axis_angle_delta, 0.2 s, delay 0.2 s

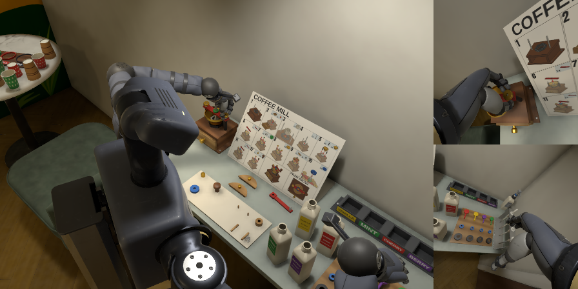R 440 -329 1140, 0 0 -100, 100 0 0, 96, tips 15 -12 123, 21 106 124, 4 106 125, -13 107 122, -28 104 102. L 479 526 969, 0 -1 -100, -78 -63 0, 27, tips 15 -26 125, 23 -68 126, 6 -68 125, -10 -39 65, -21 -39 59. Base. Camera -23 -544 1939, 28 66 -70, 91 -41 -1

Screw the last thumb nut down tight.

right position: 0.0 0.0 0.0
left position: 0.2 0.1 -0.1; rotation: 0.00 0.00 1.00 50.6; thumb: 0.0 0.0 0.0; index: 0.0 0.1 0.0; middle: 0.0 -0.1 0.0; ring: 0.0 -0.1 0.0; little: 0.0 0.0 -0.1
base: 0.0 0.0 0.0
